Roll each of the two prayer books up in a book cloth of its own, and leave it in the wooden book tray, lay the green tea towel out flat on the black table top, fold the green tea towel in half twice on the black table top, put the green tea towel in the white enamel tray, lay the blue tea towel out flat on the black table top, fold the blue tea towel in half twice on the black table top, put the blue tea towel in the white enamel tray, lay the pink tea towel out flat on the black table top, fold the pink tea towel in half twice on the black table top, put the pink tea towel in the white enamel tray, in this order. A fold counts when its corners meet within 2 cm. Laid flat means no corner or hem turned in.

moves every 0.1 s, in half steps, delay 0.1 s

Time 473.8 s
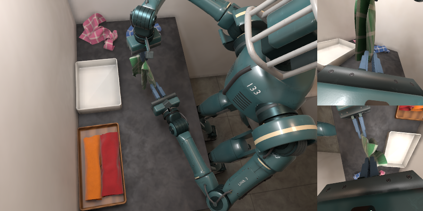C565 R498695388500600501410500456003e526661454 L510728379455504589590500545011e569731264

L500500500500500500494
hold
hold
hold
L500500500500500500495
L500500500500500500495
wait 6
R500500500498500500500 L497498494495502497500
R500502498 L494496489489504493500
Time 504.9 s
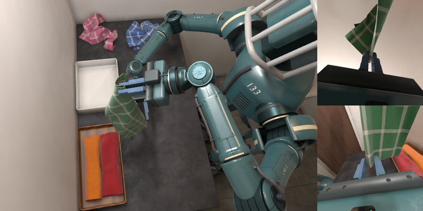C565 R498725336518519404402501482021e532711449 L483648328409541503497500400010e561634256

hold
hold
hold
hold
hold
hold
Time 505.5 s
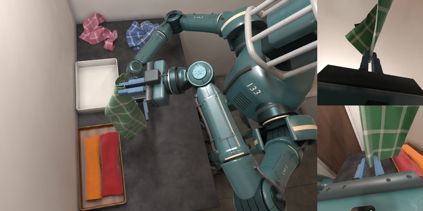C565 R498725336518519404402501482021e532711449 L483648328409541503497500400010e561634256

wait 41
R500500500500500500490
R500500500500500500490
hold
hold
R500500500500500500497
hold
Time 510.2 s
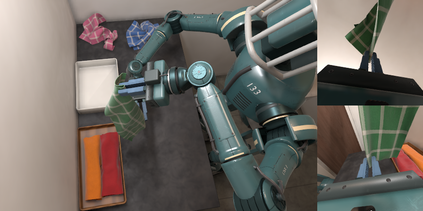C565 R498725336518519404402501482006e532711449 L483648328409541503497500400010e561634256

hold
hold
R500500500500500500495
hold
hold
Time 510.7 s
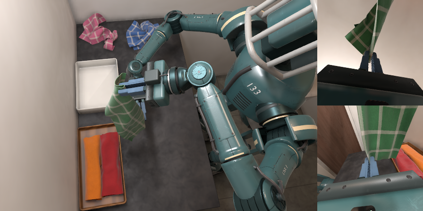C565 R498725336518519404402501482002e532711449 L483648328409541503497500400010e561634256

hold
hold
hold
hold
hold
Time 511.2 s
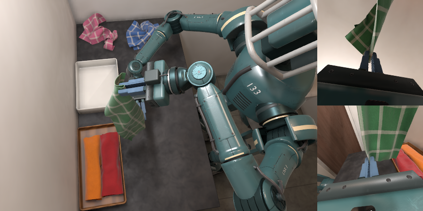C565 R498725336518519404402501482002e532711449 L483648328409541503497500400010e561634256

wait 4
R501500504 L502502500502498500500
R503502510502500502500 L504504497504498497500
R506502513506500501500 L508506497505498495500
R506504513506500499500 L510506497507498493500
R504504516506500499500 L510508497509496493500
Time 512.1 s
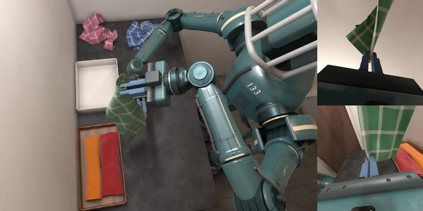C565 R499725339518522404402501482002e532709452 L485649327410544503499505400010e561635256

R507506519508498501500 L509508495509496491500
R509504521510498501500 L511510494509494491500
R509506523510500501500 L513510494511494490500
R509506523510500501500 L516512496511494490500
R509506525510498501500 L515512494511494488500
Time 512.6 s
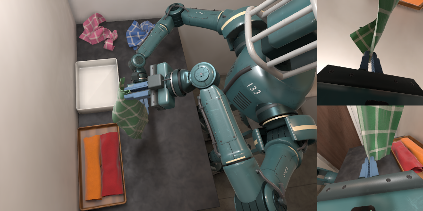C565 R501727345518531407402502481002e534706457 L489652326414552502506514401010e562635254

R510504527512498500500 L515514494513492488500
R510504529512498500500 L515516494514492486500
R510504529512498500500e505472522 L517518494512490486500
R510504529514498500500 L519518493512490486500
R510504531514498500500 L522520495514490486500
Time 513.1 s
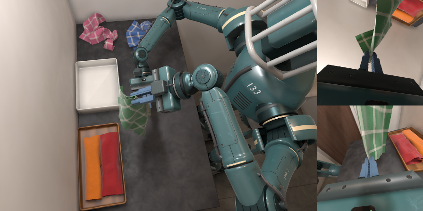C565 R504728353520542412402504480002e535699462 L494656324421562502516525405010e562636253

R513504533514498500500 L521522493514488484500
R513504533514498500500 L521522493514488484500
R513502533516500502500 L522522495514488484500
R515502534516498502500 L524524495514486484500
R513502535516498500500 L524524495514486484500
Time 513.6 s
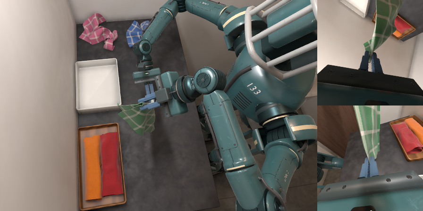C565 R507729361520554418402505480002e538693468 L499662322430571502531533411010e562638252

R513502535516498500500 L524526495514486484500e505502493
R513500535516498500500 L524528495514484482500e503502495
R513500535518498500500 L525528494514482482500e501504496
R513500535518498500500 L524530497514482482500e501504496
R513498535518498502500 L526530496514484482500e499506496
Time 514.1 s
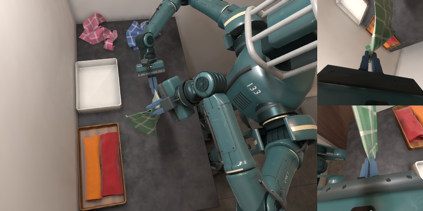C565 R511729370521566428402509480002e541688472 L506669321442581502550538422010e563639250

R515498534518498502500 L526530496512482482500
R515498534518498500500 L526532496511482480500
R515498534518498500500 L526534498511482480500
R513496533518498500500 L526534498510480483500
R515496532518498502500 L526534498510480483500
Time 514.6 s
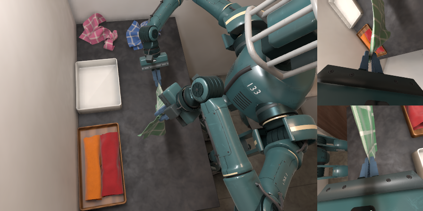C565 R515728380521579442403511480002e543684475 L514679320458591502570534438010e562641249

R514494530516498502500 L526534500509480481500
R512494531516498500500 L526534500509480481500
R512494529518498500500 L524534501508480483500
R514494528518498500500 L524536501506480483500
R514494528518498500500 L527536502505480481500
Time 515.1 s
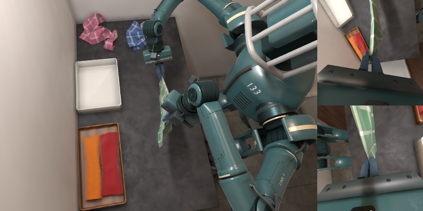C565 R519726389521587456403514480002e545680477 L521689321473596502586525455010e561644249

R512494529516498500500 L525534505506480483500
R512492527516500502500 L525534505506480483500e496504503
R513492524516500502500e502484502 L523534505504480483500
R513492522516498500500 L523534505504480483500
R511492521516498500500 L523534505502482484500
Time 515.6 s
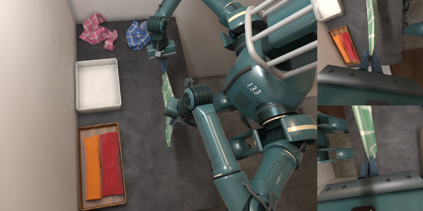C565 R522725396521593470403516482002e546677478 L527698322489599503596512474010e559646249

R511492521516498500500 L523534505502482484500
R513492520516498500500 L521532507502482486500
R513492518514498500500 L521532507502482486500
R510492517514498500500 L521530505500484486500
R510492517514498498500 L519528505500484486500
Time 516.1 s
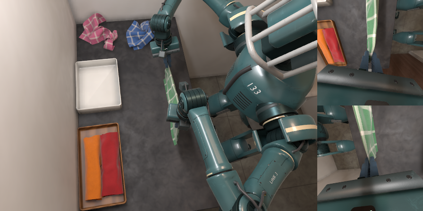C565 R525722401521596484403518483002e546675477 L533706324502600503599498490010e556649250

R510492515512500498500 L517528508500484488500
R510494513512500500500 L517528508498486488500
R508494513512498500500 L517526508498486488500
R508494511510498501500 L515524506499486490500
R508494511510500501500 L513522506499488490500
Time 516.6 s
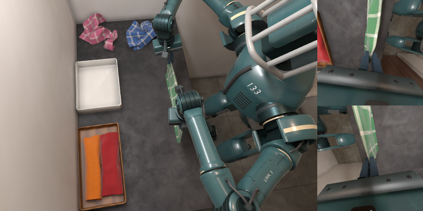C565 R527721404521598493403519484002e545674476 L537713325512599502599488503010e553652252

R507494509508500501500 L513520506499490492500
R507494507508498499500 L511518507499490492500
R507496507508498499500 L511516505499492492500
R505496507506500499500 L509514505499492494500e497498506
R505496505504500499500 L507512505499494494500
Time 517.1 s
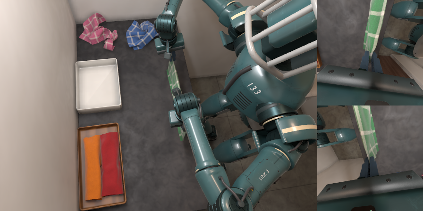C565 R529719406521598501403521485002e544673475 L541718327519598503597481513010e551654254

R505496505504500499500 L506510503499496496500
L504506501500496498500
R500500500
L500500500500500500500
hold
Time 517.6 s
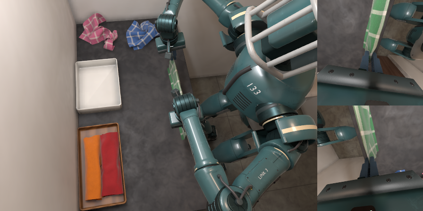C565 R529719407521598502403521485002e543673475 L541719327521598503597479515010e551654254

hold
hold
R506502503502500498500 L506502503499500496500
R515504508501500494500 L515504508501500492500
R522504513503500490500 L524506511503500490500
R526504515502500488500 L528508512502500488500
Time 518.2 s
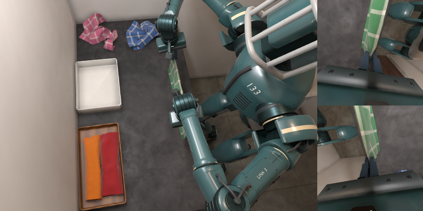C565 R532720408525597503404525485002e545673476 L544720329525597504596474514009e550655255

R528506514502500486500 L532510512502500486500
R530508516504500483500 L534512512502500486500
R532508516504500483500e511500509 L534512512502502486500
R532508516502500486500e513496506 L534512512502502486500
R530510512502500488500e511502509 L534512512502500486500
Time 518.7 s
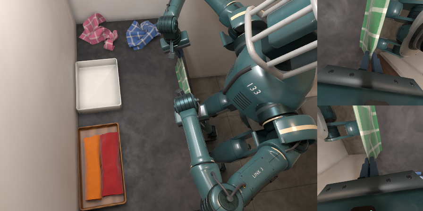C565 R540722413538592506409538486002e548674478 L553723332538592505591462513009e547659256

R530510510502500488500 L531512508502500488500
R529510506502500488500 L529512506503500490500
R529512504501500490500 L529514506503500490500
R531514504501500490500 L531516504503500490500
R531516506503500490500 L533518504501500490500
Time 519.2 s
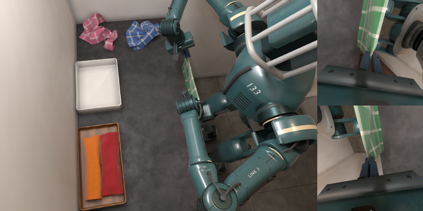C565 R549725414547588507413548487002e550676480 L562727334548588507587452512009e546664257

R531518504503500490500 L531518504501500490500
R531518504501500492500 L529518504501500492500
R531518504501500492500 L529518504501500492500
R529516504501500492500 L527518504501500492500
R525516505501500492500 L525516503501500494500
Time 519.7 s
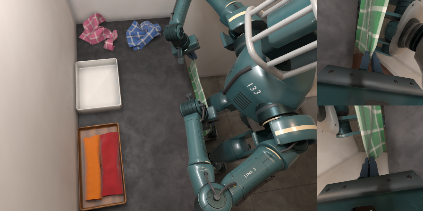C565 R557730416555583509418555488002e552678481 L570731335555583508582444512009e545669257

R521514503501500494500 L523514503501500494500e497508505
R516510502499500496500 L517510504
R512508502500500498500 L512508502501500496500
R506506501500500498500
R502502500 L502502500
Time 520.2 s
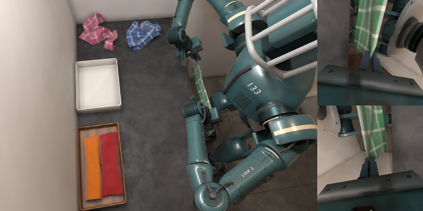C565 R561733416558581509420558488002e553679482 L574734336558581509580441511003e544671258

hold
hold
hold
hold
hold
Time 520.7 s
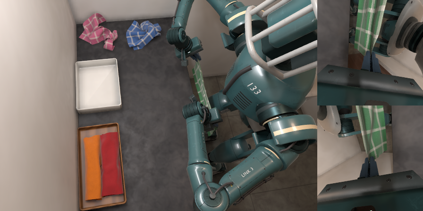C565 R561733416558581509420558488002e553679482 L574734336558581509580441511003e544671258

hold
hold
hold
hold
hold
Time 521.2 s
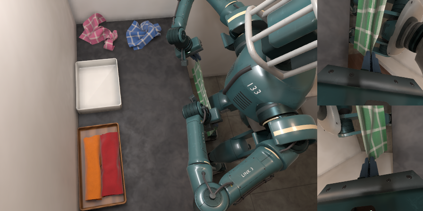C565 R561733416558581509420558488002e553679482 L574734336558581509580441511003e544671258

hold
hold
hold
hold
hold
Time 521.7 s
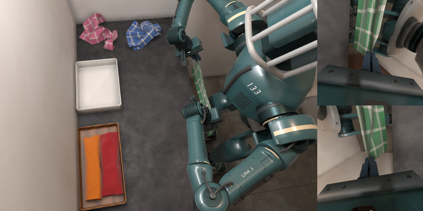C565 R561733416558581509420558488002e553679482 L574734336558581509580441511003e544671258

hold
hold
hold
R500504500 L500504500502498500500
R502510500498502498500 L500510500506498501500
R502516500495502497500 L502516500508498501500
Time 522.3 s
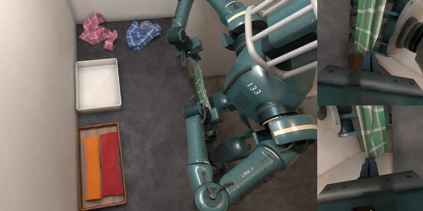C565 R561733416558581509420558488002e553680482 L574735336558581510580441511003e545672257

R500518502494502499500 L502520500508498501500
R500520502494502499500 L502520500510496501500
R502522502494504499500 L502522500512496500500
R502522500492504497500 L502524500512496500500
R502522500492502497500 L502522500510496501500
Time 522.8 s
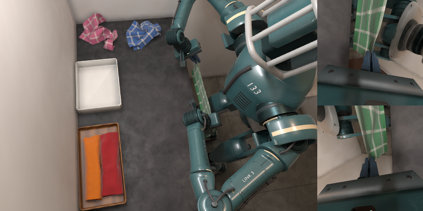C565 R561739416560580501421560486002e556681483 L575741336557579521580440508003e549677252

R502522502494502499500 L500520500510496501500
R502518502496502499500 L500518500510496501500
R500514500496502499500 L500516500508498501500
R500510500496500499500 L502512498506498501500
hold
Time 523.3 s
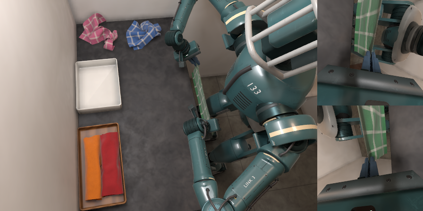C565 R562744417561579497422560484002e558682484 L575745336556578529580440505003e552682248

hold
hold
hold
R500500500
hold
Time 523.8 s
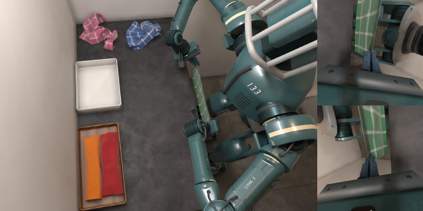C565 R562744417561579496422560484002e558682484 L575746336556578530580441505003e553682248

hold
hold
R500508500 L498508500
R498516500500500498500 L498516500500500498500
R496522501 L498522498
R496524501500500498500 L496524499500502498500
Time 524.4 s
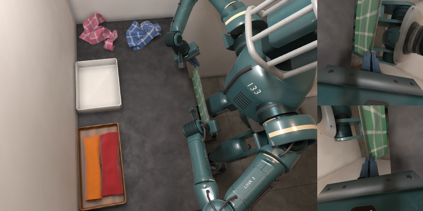C565 R561746416562578496422561484002e557683484 L575748336556577530580440505003e552684248

R496524501 L494524499
R494522501 L494522499500500498500
R494518499 L494518497
R490514497 L490514497
R486512498 L486512498
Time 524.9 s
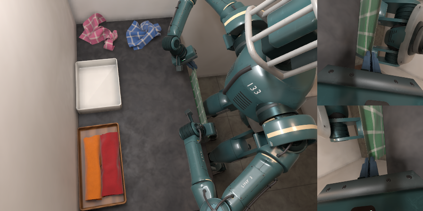C565 R560752416562578496423561484002e555685482 L573754335557576529579439505003e552687249

R482512498 L481512496500500502500
R480512499500500502500 L479510497
R477512497 L477510495500500502500
R475510497501502504500 L477508495500500502500
R475508497 L475508495498500502500e494494503
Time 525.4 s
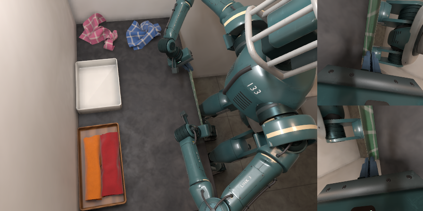C565 R554756415561579496421560484002e552687480 L567757335556577530580440505003e552688249

R475506497500500502500e485496492 L475508497498500502500e492492503
R475506497 L475506497
R475504497498500502500 L475504495500500502500
R477504497 L477504495501500504500
R475504497500500502500 L477504495
